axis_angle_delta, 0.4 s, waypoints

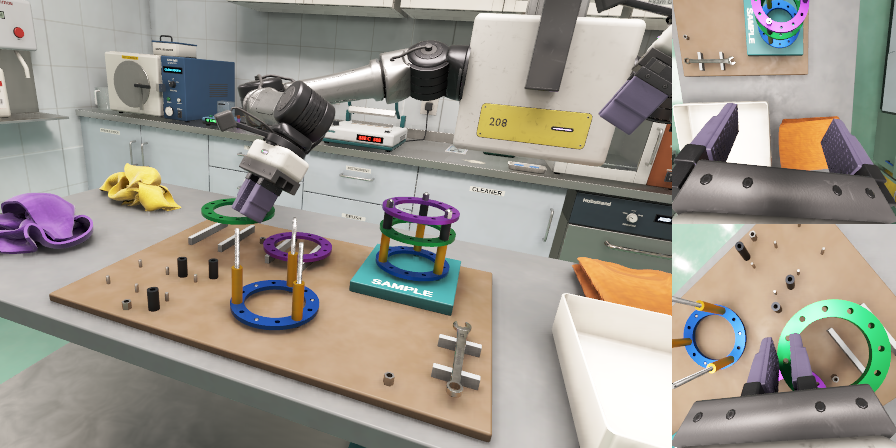R 516 -405 108, 47 -27 -84, -50 -87 0, 16. L 435 65 295, -7 -44 -89, -98 19 -1, 94. Camera 1055 -87 317, -89 -29 -34, -34 94 8

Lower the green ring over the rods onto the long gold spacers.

right position: 8.2 11.2 8.5; rotation: -0.96 -0.18 0.20 0.1; gripper: 0.0
left position: 0.0 0.0 0.0
